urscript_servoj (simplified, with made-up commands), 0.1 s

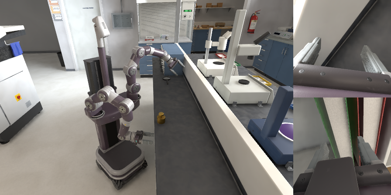R joints -22 54 47 98 -16 -105 -5, 446 29 688, 80 60 -5, 60 -80 0, 70. L joints 82 -7 29 88 44 39 50, 226 635 1014, 52 50 -69, -15 -74 -65, 94. Torso joints 514. Camera 1099 -621 1536, -64 60 -48, 69 72 -2
right: servoj([-0.3804, 0.9378, 0.8255, 1.7056, -0.2731, -1.8394, -0.0875])
right: rq_move(65)
left: servoj([1.4233, -0.1284, 0.5076, 1.5433, 0.7737, 0.6803, 0.8748])
left: rq_move(0)
set_torso([0.514])

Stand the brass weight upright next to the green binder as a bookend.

right: servoj([-0.3559, 0.6781, 0.8025, 1.9645, -0.2676, -1.6771, -0.0767])
right: rq_move(73)
